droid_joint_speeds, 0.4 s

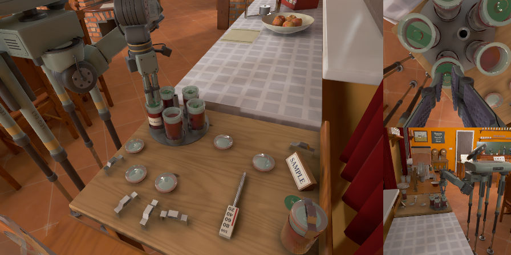R joints -74 104 58 133 -123 -102 61, 516 17 137, 0 0 -100, 80 -60 0, 14. Torso joints 542. Base. Camera 888 -457 504, -34 67 -66, 91 40 -7

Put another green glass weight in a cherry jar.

[0.00, -0.02, 0.04, 0.03, 0.04, 0.02, -0.01, 0.92, 0.000, 0.000, 0.000, 0.000]
